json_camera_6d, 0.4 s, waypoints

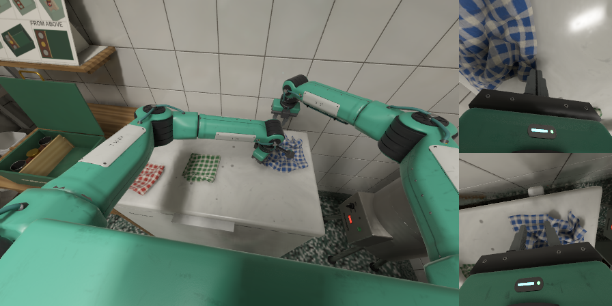R 236 -150 820, -5 47 88, 99 15 -3, 38. L 139 33 764, -4 49 87, -67 63 -39, 2. Base. Head 9 52. Camera 654, 0 -62 -79
{"right": {"position": [0.236, -0.150, 0.820], "rotation": [0.140, -0.873, 0.468, 0.989, 0.145, -0.026], "gripper": 0.038}, "left": {"position": [0.139, 0.033, 0.764], "rotation": [0.744, 0.596, -0.303, -0.667, 0.635, -0.390], "gripper": 0.002}, "base": [0.000, 0.000, 0.000], "head": [0.150, 0.901]}

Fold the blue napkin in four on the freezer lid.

{"right": {"position": [0.200, -0.142, 0.836], "rotation": [0.140, -0.879, 0.455, 0.990, 0.116, -0.081], "gripper": 0.038}, "left": {"position": [0.130, 0.039, 0.746], "rotation": [0.797, 0.546, -0.259, -0.604, 0.724, -0.334], "gripper": 0.003}, "base": [0.000, 0.000, 0.000], "head": [0.150, 0.901]}
